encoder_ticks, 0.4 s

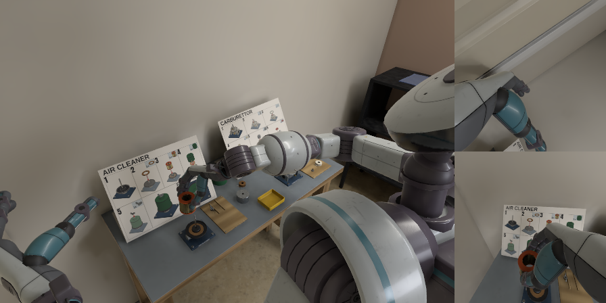R joints 85 10 -84 109 36 -68 101, 547 337 219, -11 52 -84, 98 21 0, 49, tips 23 21 153, 34 91 155, 9 91 155. L joints -4 28 91 141 75 -65 82, 273 625 562, 95 -31 6, -30 -95 -11, 119, tips 21 13 152, 30 -130 154, 6 -130 154. Torso joints 539. Base. Camera -160 453 914, 76 -29 -58, -36 -93 -1
3012,2162,1092,3291,2455,1278,3192,49,23,21,153,34,91,155,9,91,155,2002,2372,3084,3655,2897,1314,2985,119,21,13,152,30,-130,154,6,-130,154,539,0,0,2048

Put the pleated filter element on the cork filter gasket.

2950,2194,1052,3272,2376,1327,3206,35,23,31,152,34,87,154,9,86,153,2002,2372,3085,3656,2897,1314,2986,119,21,13,152,30,-130,154,6,-130,154,539,0,0,2048
